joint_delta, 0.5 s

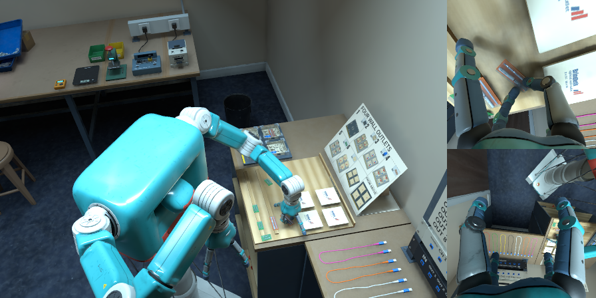R joints 96 53 -49 103 113 -114 -11, 382 -172 1314, 0 0 -100, 0 100 0, 126, tips 0 -73 123, 72 0 123, 0 72 123, -72 0 123. L joints 20 39 -30 97 -136 94 96, 406 321 847, 0 0 -100, 46 89 0, 12, tips 0 12 122, 89 0 114, 0 -13 122, -88 0 115. Torso joints 568. Base. Camera 682 -598 2170, -38 62 -69, 88 47 -7

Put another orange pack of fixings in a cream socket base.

R501499500500500500501500 L496536526554535539501488t500493496i492500506m500513493r508500505 B500500500
